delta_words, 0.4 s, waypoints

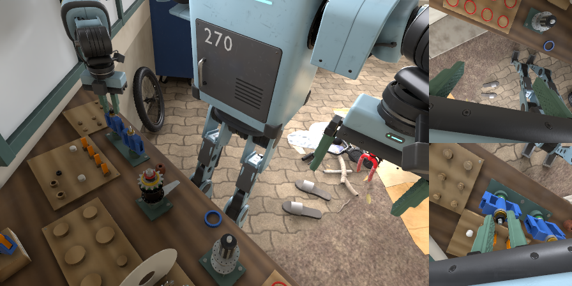R -283 482 630, 0 100 -1, 100 0 -7, 21. L 232 278 223, 0 100 0, -78 0 62, 110. Base. Camera 1427, 6 69 72, 100 -8 0

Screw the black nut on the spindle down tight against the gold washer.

R right 0 tipaway 0 close 21 L right 0 B500500500
